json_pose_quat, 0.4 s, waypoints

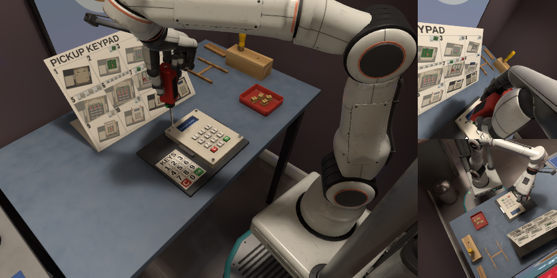R 524 225 1085, 1 3 -100, 53 -85 -2, 35, tips 23 36 176, 33 93 178, 9 93 178, -14 61 80, -31 59 72. Base. Camera -52 531 1542, 54 -43 -73, -61 -79 1
{"arm": {"position": [0.524, 0.225, 1.085], "rotation": [0.012, -0.961, -0.275, -0.011], "gripper": 0.035, "thumb": [0.023, 0.036, 0.176], "index": [0.033, 0.093, 0.178], "middle": [0.009, 0.093, 0.178], "ring": [-0.014, 0.061, 0.080], "little": [-0.031, 0.059, 0.072]}, "base": [0.000, 0.000, 0.000]}

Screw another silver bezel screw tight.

{"arm": {"position": [0.430, 0.207, 1.100], "rotation": [0.009, -0.986, -0.166, -0.008], "gripper": 0.020, "thumb": [0.023, 0.075, 0.163], "index": [0.031, 0.073, 0.172], "middle": [0.008, 0.076, 0.170], "little": [-0.030, 0.059, 0.073]}}
